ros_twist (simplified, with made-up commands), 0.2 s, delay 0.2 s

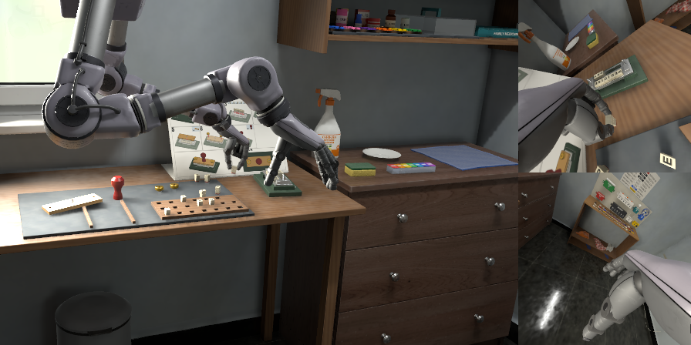R 385 -348 1072, 0 0 -100, 100 0 0, 96, tips 15 -12 123, 26 105 124, 5 106 125, -16 106 122, -40 102 103. L 350 402 880, -10 -2 -99, -91 -40 10, 4, tips 14 -32 124, 22 -59 125, 5 -44 65, -12 -41 57, -27 -39 53. Base. Camera 127 -1410 1413, 16 94 -29, 99 -15 6

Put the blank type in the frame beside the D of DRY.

right_twist: {linear: {x: 0.000, y: 0.000, z: 0.000}, angular: {x: 0.00, y: 0.00, z: 0.00}}
right_gripper: {position: 0.096}
right_thumb: {thumb_x: 0.000, thumb_y: 0.000, thumb_z: 0.000}
right_index: {index_x: 0.000, index_y: 0.000, index_z: 0.000}
right_middle: {middle_x: 0.000, middle_y: 0.000, middle_z: 0.000}
right_ring: {ring_x: 0.000, ring_y: 0.000, ring_z: 0.000}
right_little: {little_x: 0.000, little_y: 0.000, little_z: 0.000}
left_twist: {linear: {x: 0.242, y: 0.040, z: 0.012}, angular: {x: -0.03, y: 0.23, z: 0.00}}
left_gripper: {position: 0.000}
left_thumb: {thumb_x: 0.000, thumb_y: 0.000, thumb_z: 0.000}
left_index: {index_x: 0.000, index_y: 0.000, index_z: 0.000}
left_middle: {middle_x: 0.000, middle_y: -0.005, middle_z: -0.003}
left_ring: {ring_x: -0.001, ring_y: -0.006, ring_z: -0.007}
left_little: {little_x: -0.001, little_y: -0.005, little_z: -0.004}
cmd_vel: {linear: {x: 0.000, y: 0.000}, angular: {z: 0.00}}
